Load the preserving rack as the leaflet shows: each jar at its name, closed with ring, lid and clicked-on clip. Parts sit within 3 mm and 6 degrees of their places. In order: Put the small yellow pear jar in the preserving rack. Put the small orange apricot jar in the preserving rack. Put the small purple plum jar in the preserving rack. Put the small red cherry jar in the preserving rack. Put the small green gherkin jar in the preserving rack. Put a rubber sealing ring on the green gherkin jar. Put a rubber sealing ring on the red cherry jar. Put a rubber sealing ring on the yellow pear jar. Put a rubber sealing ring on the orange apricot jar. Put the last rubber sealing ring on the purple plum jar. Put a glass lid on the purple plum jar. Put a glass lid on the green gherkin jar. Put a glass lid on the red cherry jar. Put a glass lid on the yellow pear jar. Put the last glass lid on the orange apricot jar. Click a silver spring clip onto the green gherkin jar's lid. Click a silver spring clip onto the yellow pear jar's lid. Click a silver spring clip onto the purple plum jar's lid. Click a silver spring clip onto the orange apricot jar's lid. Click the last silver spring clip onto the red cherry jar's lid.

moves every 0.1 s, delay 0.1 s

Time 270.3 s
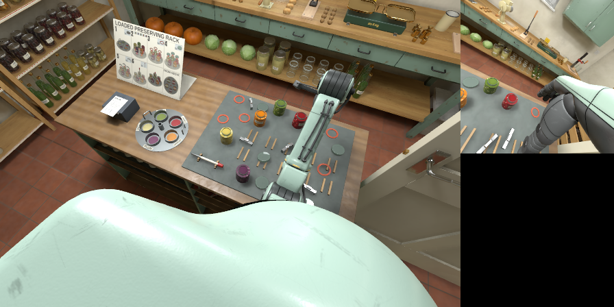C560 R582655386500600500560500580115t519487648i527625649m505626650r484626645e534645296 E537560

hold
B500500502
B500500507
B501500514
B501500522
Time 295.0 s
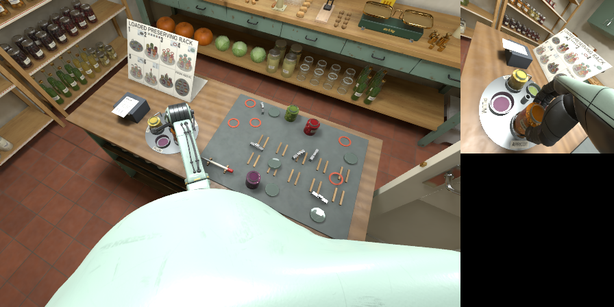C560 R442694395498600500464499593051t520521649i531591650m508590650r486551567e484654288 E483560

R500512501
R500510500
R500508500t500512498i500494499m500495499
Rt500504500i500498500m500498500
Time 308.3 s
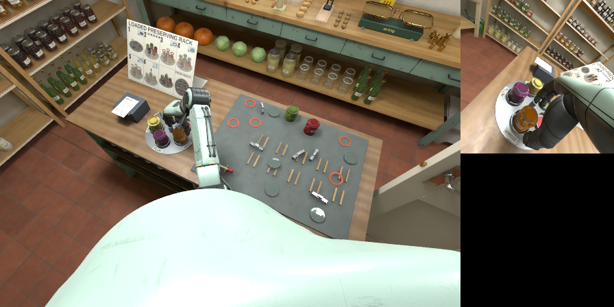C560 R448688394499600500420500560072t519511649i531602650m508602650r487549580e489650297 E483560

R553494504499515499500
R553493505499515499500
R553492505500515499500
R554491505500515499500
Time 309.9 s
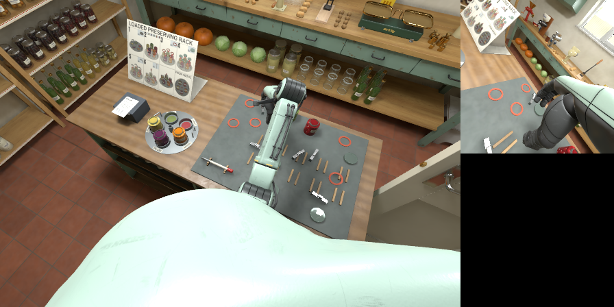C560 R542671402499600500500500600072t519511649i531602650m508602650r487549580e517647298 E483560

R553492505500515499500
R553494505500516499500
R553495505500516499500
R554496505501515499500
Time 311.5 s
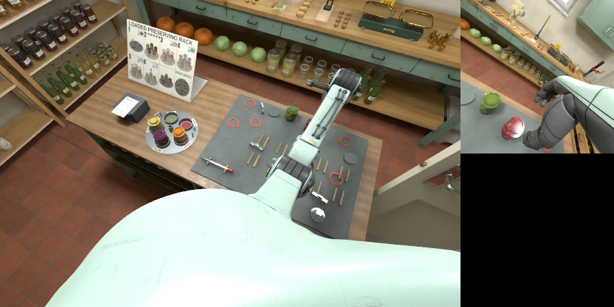C560 R598670407500600500554500584072t519511649i531602650m508602650r487549580e538631309 E483560

R500520500e500519499
R500525500e500522499
R500526500e500523499
R500524500e500522499
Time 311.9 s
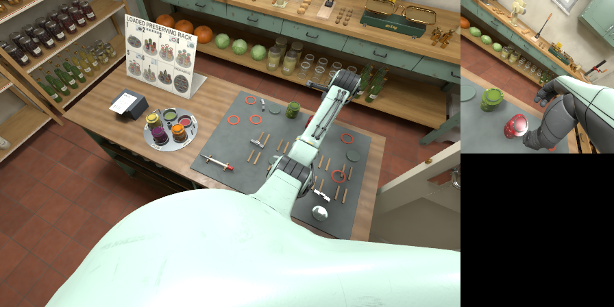C560 R598671407500600500554500584072t519511649i531602650m508602650r487549580e538631309 E483560

R500521500e500521500
R500515500e500520500
R500507500e501514501
hold
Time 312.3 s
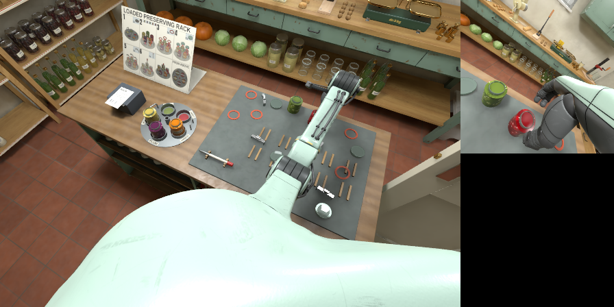C560 R598671407500600500554500584072t519511649i531602650m508602650r487549580e538631309 E483560

hold
hold
hold
R497509500t500501500i500499500m500499500
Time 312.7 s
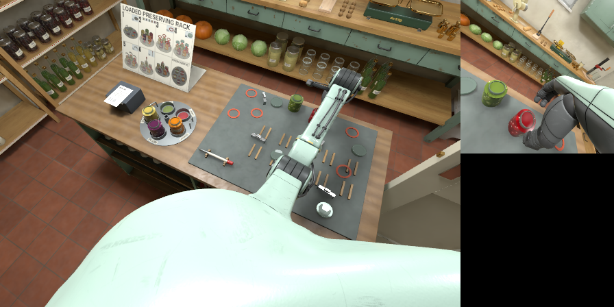C560 R599669407500600500554500584072t519511649i531602650m508602650r487549580e539631310 E483560

R496517500t500502500
R496522500t500507500i500496500m500497500r500500499
R498522501t500502500i500498500r500499500
R500519500t500505500i500497500m500497500r500500499
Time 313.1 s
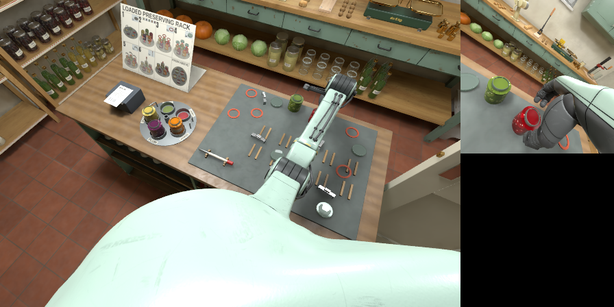C560 R597675407500600500554500584068t520513649i531600650m508601650r487549580e537632309 E483560

R500513500t500499500i500499500m500499500r500500501
R500506500i500500501
Ri500501500
hold
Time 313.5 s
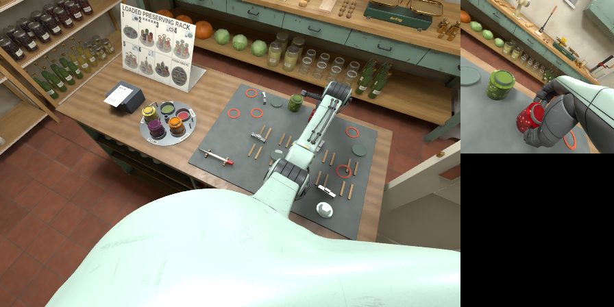C560 R597681407500600500554500584064t520515649i531598650m508598650r487548580e537633308 E483560

Rt500501500i500498500m500498500
Rt500505500i500495500m500495500
Rm500495500
Rt500505500i500495500m500495500
Rt500504500i500495500m500495500
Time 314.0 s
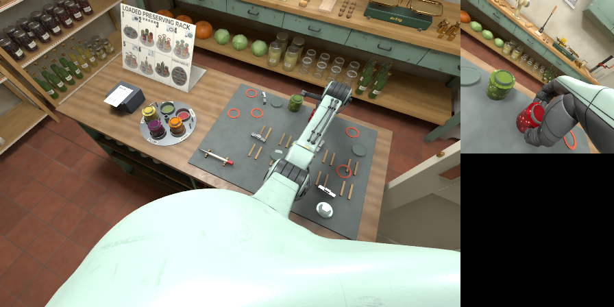C560 R597681407500600500554500584057t520518649i531595650m508594650r487548580e537633308 E483560

Rt500499500i500495500m500495500
Rt500499500i500499500m500499500
Rt500506499i500498499m500498499r500500499
Rt501514498i499496499m500496498r500500496
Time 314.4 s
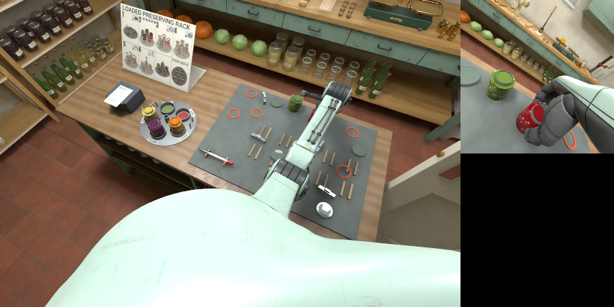C560 R597681407500600500554500584054t519517649i531591650m508591650r487548580e537633308 E483560

Rt501517497i499494499m500493498
Rr500500496
Rt501516498i499492499m500492498r500500497
Rr500500497
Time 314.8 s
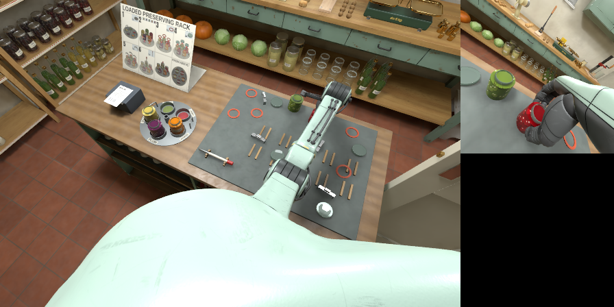C560 R597681407500600500554500584051t520521648i531591650m508591650r487549576e537633308 E483560

Rr500500497
Rr500501497
R499498500
R496491499500498500500r500501497
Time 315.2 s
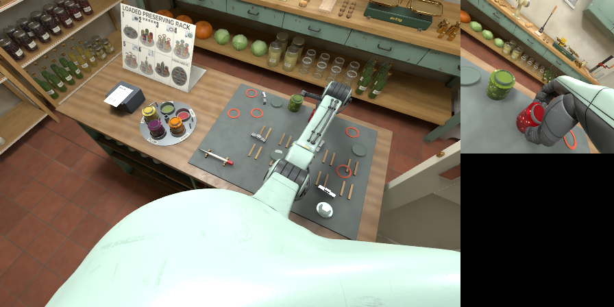C560 R597681407500600500554500584051t520521649i531591650m508590650r487549572e537633308 E483560

R491483499500497500500
R478482498500496500500r500501497
R465486496500494500500
R455492496500492500500
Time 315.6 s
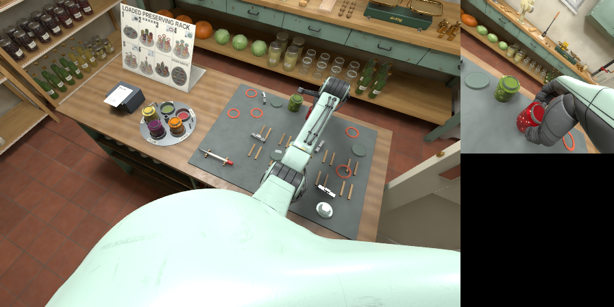C560 R590676406500600500550500587051t519521649i531591650m508590650r486550569e535635307 E483560

R448497498500491501500r500501499
R446499498499490501500
R446499499499490501500
R447498500500491501500
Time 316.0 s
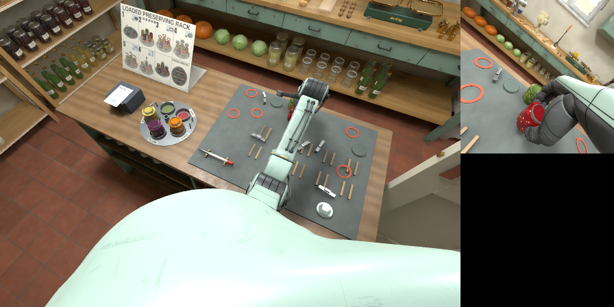C560 R568674405500600500537500593051t520521649i531591650m508590650r486551567e525642302 E483560

R446498501500491500500
R444498503500490500500
R444498504500490501500
R446497505499490501500
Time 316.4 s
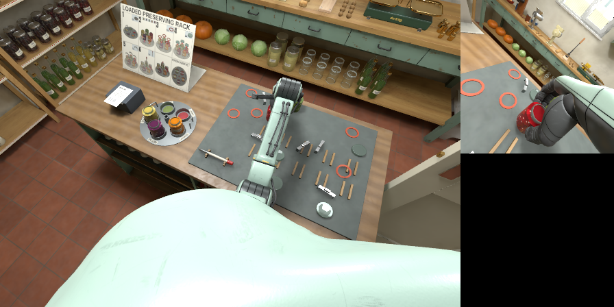C560 R544674406501600501524499597051t520521649i531591650m508590650r486551567e516647299 E483560

R447497505499490501500
R447497506500491501500
R446497506500491501500
R446497506500490501500
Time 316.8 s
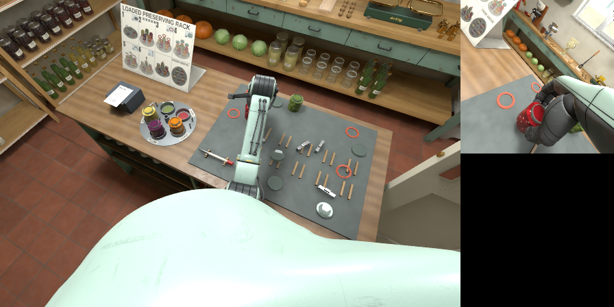C560 R521673408500600500510500600051t519521649i531591650m508590650r486551567e508648300 E483560

R447496506500490501500
R447497506500491500500
R447497507500491500500
R447497507500490501500
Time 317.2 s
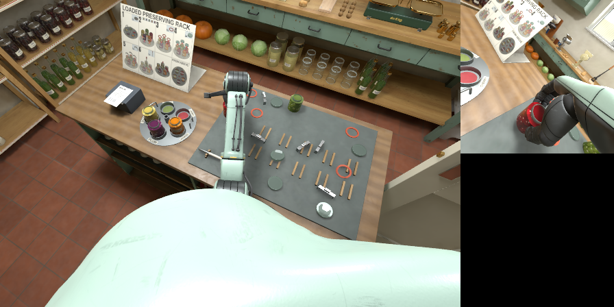C560 R497672411501600500495500600051t520521649i531591650m508590650r486551567e500648302 E483560

R447497507501490501500
R446497506501491501500
R446497506500491501500
R447498506500491501500
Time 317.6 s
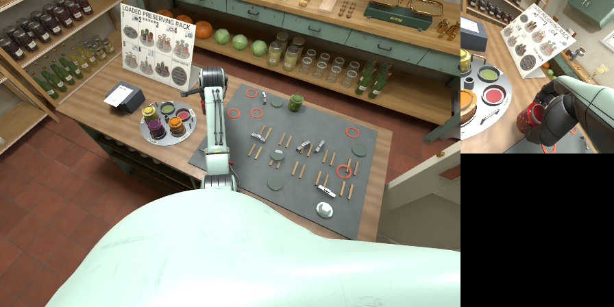C560 R473671414500600500481500598051t520521649i531591650m508590650r486551567e492645305 E483560

R448499505500491500500
R452500504501491500500
R459502504501492501500
R473507502500495501500
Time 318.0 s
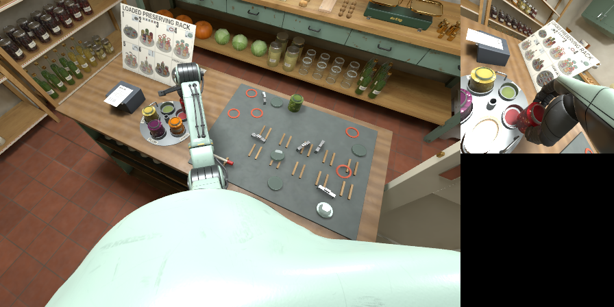C560 R451671417500600500467500595051t520521649i531591650m508590650r486551567e484641309 E483560

R485510501500497501500
R495507500
hold
hold
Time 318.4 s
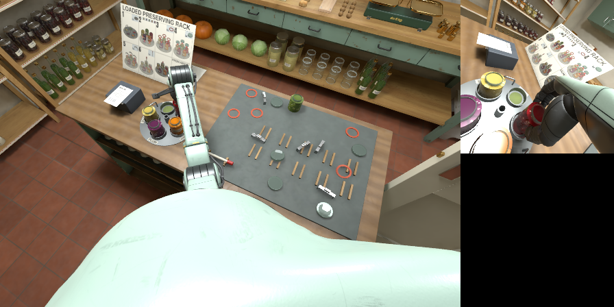C560 R445675417500600500464500593051t520521649i531591650m508590650r486551567e481640310 E483560

hold
hold
R500505499
R500511498
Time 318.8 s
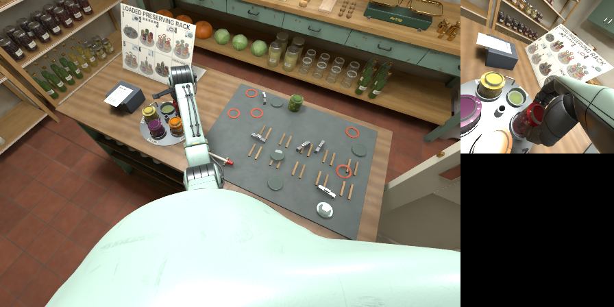C560 R445675417499600500464500593051t520521649i531591650m508590649r486551567e481640310 E483560

R499513498
R499512499501500500500
R500511499
R501509499t501512498i500494499m499494499
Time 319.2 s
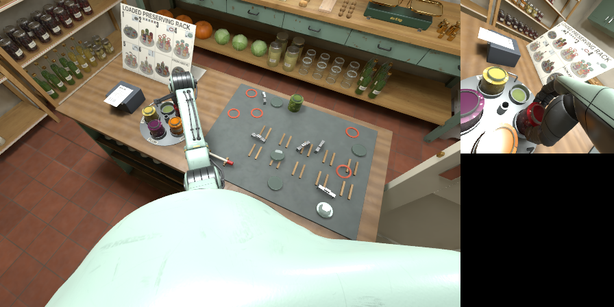C560 R445681416499600500464499593051t520521649i531591650m508590650r486551567e481642308 E483560

Rt500504500i500498500m500498500
R500500500t500499500i500501500m500501500
hold
Rt500499500i500501500m500501500
Ri500501500m500501500
Rt500497500i500503500m500503500
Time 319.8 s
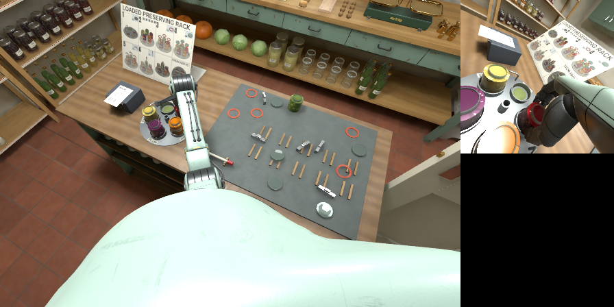C560 R445682417499600501464499593055t519518649i531592650m508592650r486551567e481642308 E483560

Rt500496500i500504500m500504500
Rt500497500i500502500m500503500
Rt500499500i500501500r500498505
Rr500499506
Rt500501500i500501500r500499506
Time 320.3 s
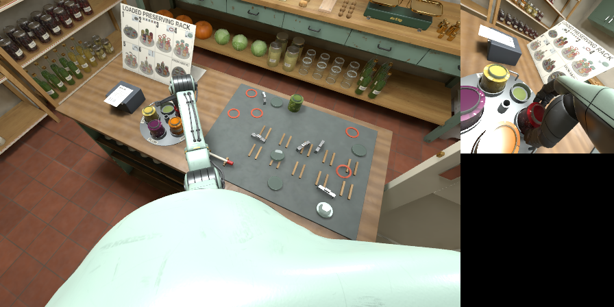C560 R445682417499600501464499593061t519515649i531595650m508596650r487550570e482642308 E483560

Rr500499507
Rr500499506
Rr500499505
R500499500
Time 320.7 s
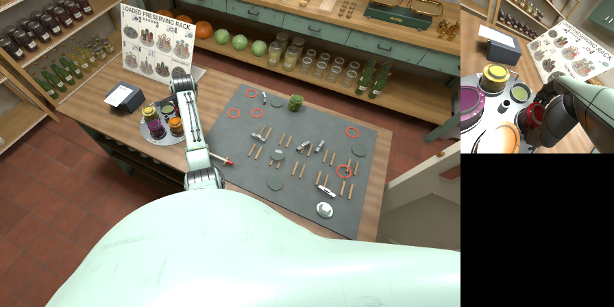C560 R445682417499600501464499593061t519516649i531596650m508596650r487549578e482642308 E483560

R500491500
R501482500t500499500i500502500m500502500
R503477500500501500500t500495500i500505500m500506500
R509476500500502500500i500505500
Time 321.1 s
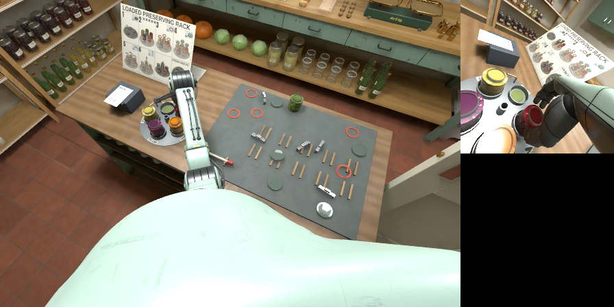C560 R445677417499600501464499593062t519516649i531597650m508597650r487549580e481642309 E483560

R524483502499504500500
R539492504499507500500
R549497505499509500500
R553498505500510500500
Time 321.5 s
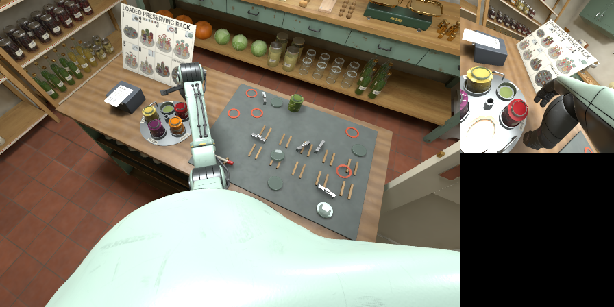C560 R458671418499600500472499596071t519511649i531601650m508602650r487549580e485641310 E483560

R554498504500510500500
R554498504500510499500
R554497505500510499500
R554497505500510499500
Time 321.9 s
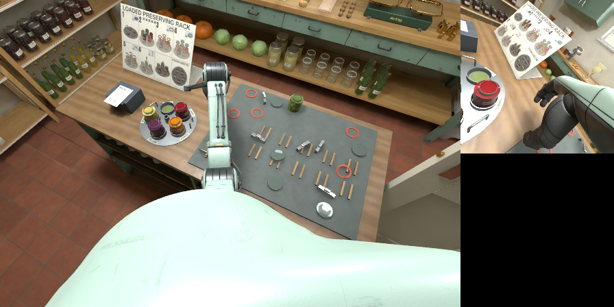C560 R482670420499600501487499599071t519511649i531601650m508602650r487549580e493643309 E483560

R554496505500509500500
R554496505500509500500
R554496505500510499500
R554496505500510499500
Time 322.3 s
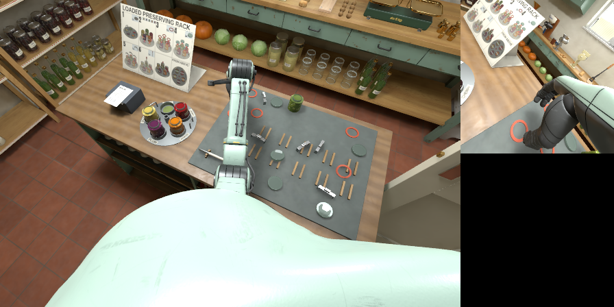C560 R506668422499600501501499600071t519511649i531601650m508602650r487549580e502641311 E483560

R554496505500510499500
R555495505500510499500
R554496504500510500500
R554496505500510500500
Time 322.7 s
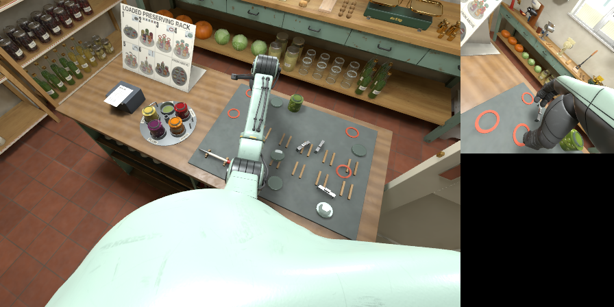C560 R530667424499600500516500599071t519511649i531601650m508602650r487549580e510638313 E483560

R554497505500510499500
R555497505500510499500
R554498504500510499500
R553499504500510499500
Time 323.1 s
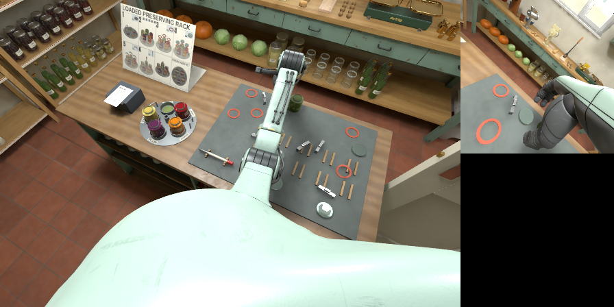C560 R554666426499600500531501595071t519511649i531601650m508602650r487549580e520632317 E483560

R548500504500509499500
R542502504501508499500
R528508503501505499500
R515512502501503499500
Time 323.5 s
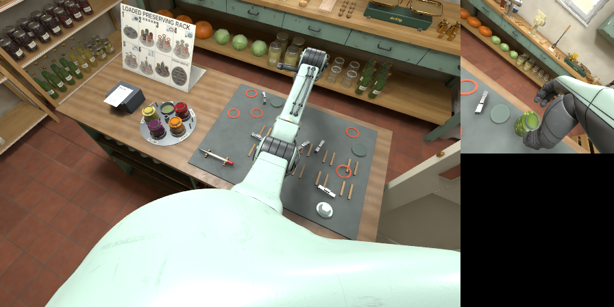C560 R574666428499600500543501590071t519511649i531601650m508602650r487549580e529624321 E483560

R505509501
hold
hold
hold
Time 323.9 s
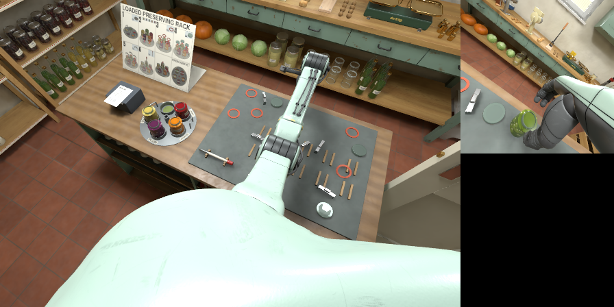C560 R577669428500600500544500590071t519511649i531601650m508602650r487549580e531623321 E483560

R500500500
R500504500t500501500i500499500
R500512500500501500500t501506500i500497500m500498500r500500499
R500519499t500502500i500498500m500499500r500499500
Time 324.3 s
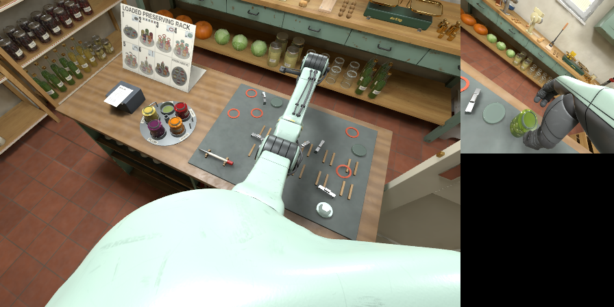C560 R577671428500600500544500590070t519512649i531601650m508602650r487549580e531623321 E483560

R500522499500500500500t500503500i500498500m500498500r500499500
R500521500t500499500m500498500r500500501
R499515500
R499508500
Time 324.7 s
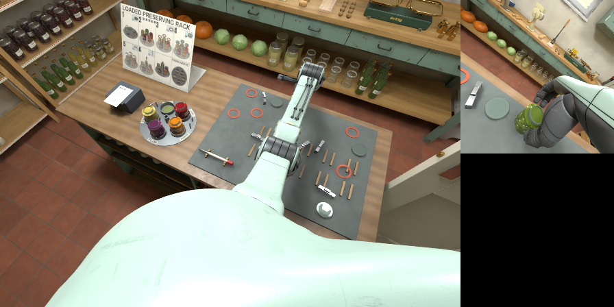C560 R577680428500600500545500589065t519514649i531599650m508599650r487548580e531624321 E483560

R500504500
hold
hold
Rt500503500i500496500m500496500
Rt500505500i500495500m500495500
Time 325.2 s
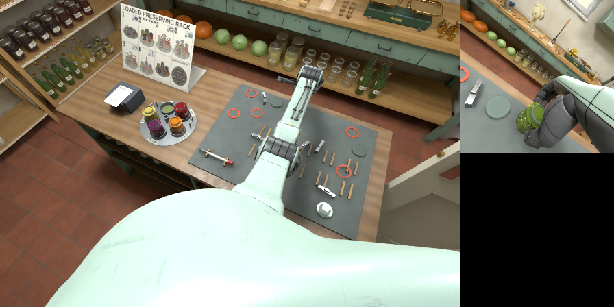C560 R577681428500600500545500589066t519514649i531599650m508599650r487548580e531624321 E483560

Ri500495500m500495500
Rt500504500i500495500m500495500
Rt500504500i500495500m500495500
Rt500499500i500495500m500495500
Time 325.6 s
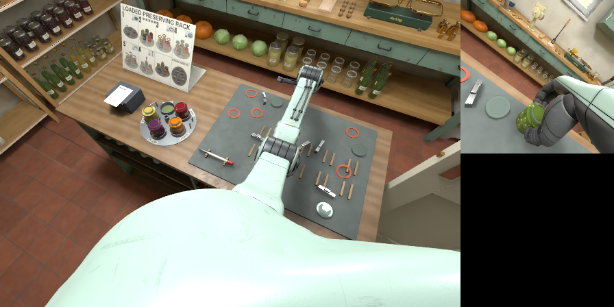C560 R577681428500600500545500589056t520518649i531593650m508593650r487548580e531624321 E483560

Rt500499500i499500500m500499500
Rt500506499i499498500m500498499r500500499
Rt501514498i499496499m500496498r500500496
Rt501517498i500493499m500494498
Rr500500496
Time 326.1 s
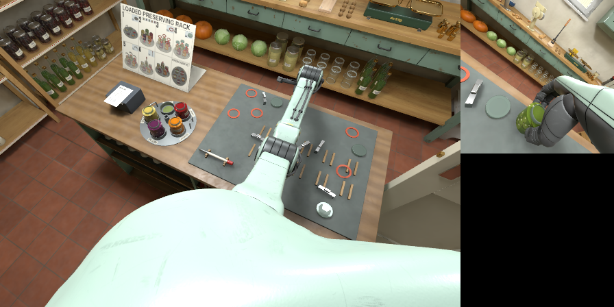C560 R576681428500600500545500589051t520520648i530590650m508590649r487548578e531624321 E483560

R500499500t501516498i500492499m500492499r500500497
Ri499492499r500500497
Rr500500497
Rr500501497
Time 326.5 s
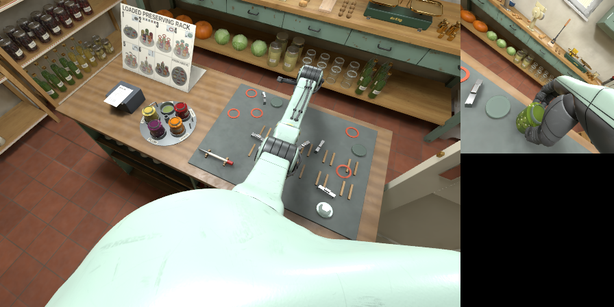C560 R576681428500600500545500589050t520520649i531590650m508590650r487548574e531624321 E483560

R497495499500499500500
R494486498500498500500r500501497
R484481497500497500500
R470483495500495500500r500501497
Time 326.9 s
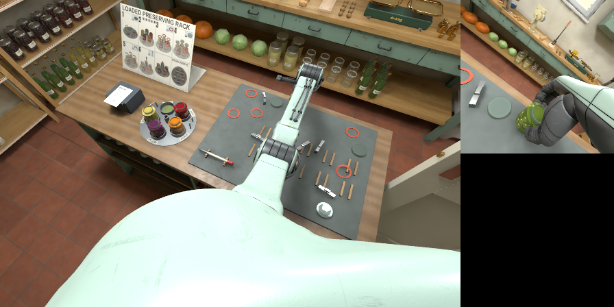C560 R575678427500600500543499590051t520520649i531590650m508590650r487550570e530625320 E483560

R458490493500494500500
R450494493500493500500
R445496494499492501500r500501499
R444494495499491501500
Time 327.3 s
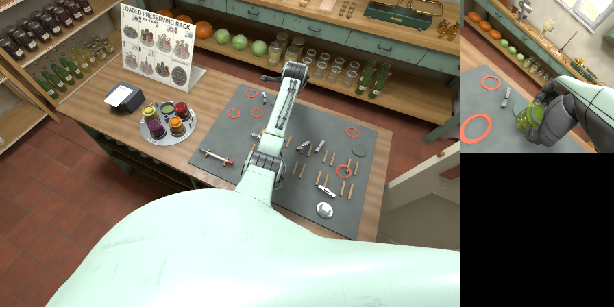C560 R556674425501600501534499594050t520520649i531590650m508590650r487550568e522633315 E483560

R445492496499491501500
R446490497500492501500
R445488498500492500500
R444486499499491500500
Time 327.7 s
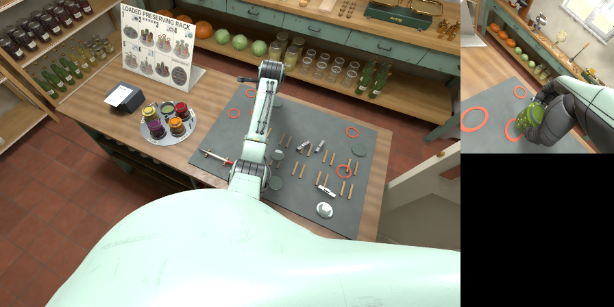C560 R535671423500600501524499597050t520520649i531590650m508590650r486551567e512639312 E483560

R445486500499491501500
R446486501500491501500
R446486502500492501500
R446485502500492501500
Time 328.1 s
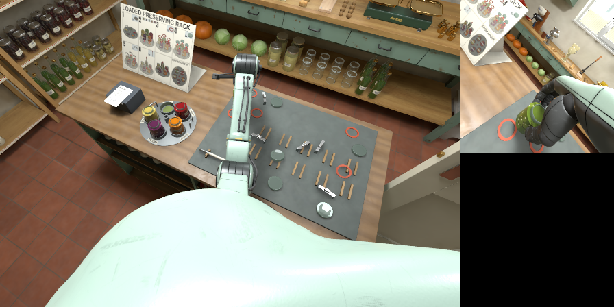C560 R508664423500600501509499600050t520520649i531590650m508590650r486551567e503640312 E483560

R446486502500491500500
R445488502500491500500
R445489503500492501500
R446491503500492501500
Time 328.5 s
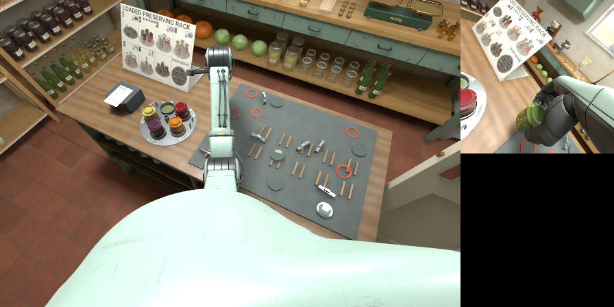C560 R484659424500600501496499600050t520520649i531590650m508590650r486551567e494638315 E483560

R446495503500492500500
R445498503500492500500
R447500502500492501500
R452501502500493501500
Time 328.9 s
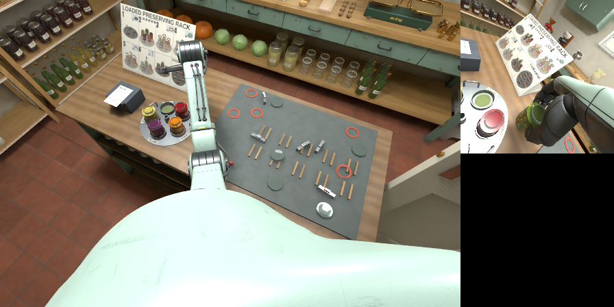C560 R460658426500600500484500599050t520520649i531590650m508590650r486551567e485634318 E483560

R457503502500493501500
R461505501501494501500
R463507500501495500500
R464511500500494500500
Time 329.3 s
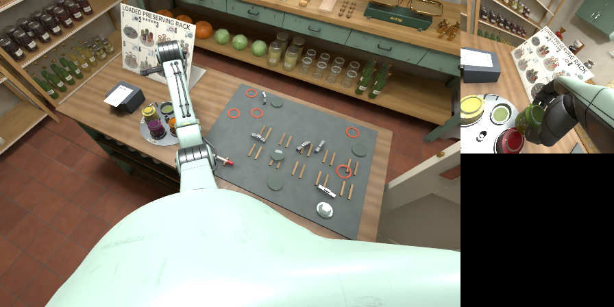C560 R441660426500600500475500597050t520520649i531590650m508590650r486551567e477631320 E483560

R468517500500494501500
R474523500501494501500
R481526500501495501500
R490523500501497501500
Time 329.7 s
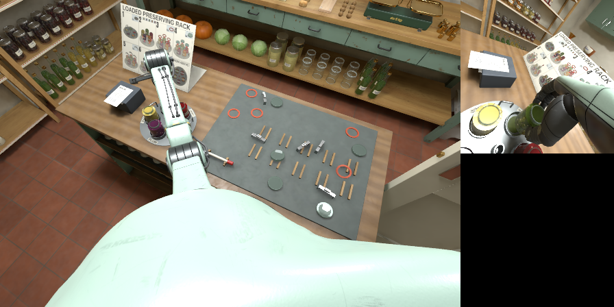C560 R428669427500600500466500594050t520520649i531590650m508590650r486551567e471628320 E483560

R496516499501498500500
hold
hold
R501498500500500501500
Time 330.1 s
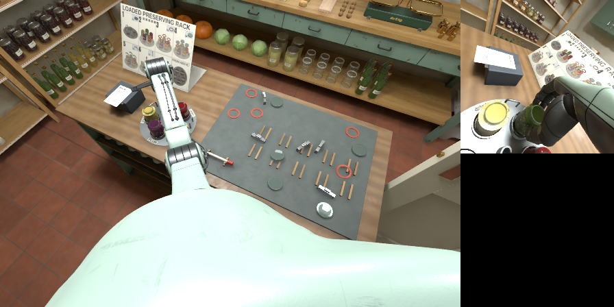C560 R426674426500600501464499593050t520520649i531590650m508590650r486551567e470629319 E483560

hold
hold
R500506500501500500500
R501513500502500499500
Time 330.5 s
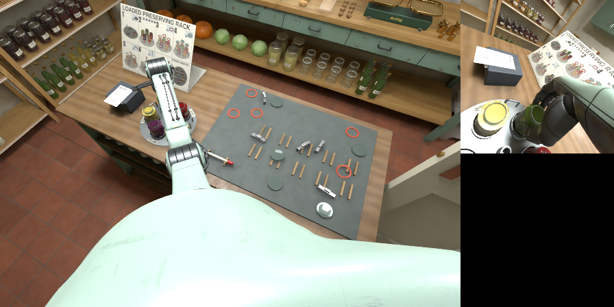C560 R426675427499600501464499593050t520520649i531590650m508590650r486551567e471629319 E483560

R501515499
R500512500t500512498i500494499m500494498
R500507499t500504500i500498500m500498500
Rt500499500i500501500m500501500
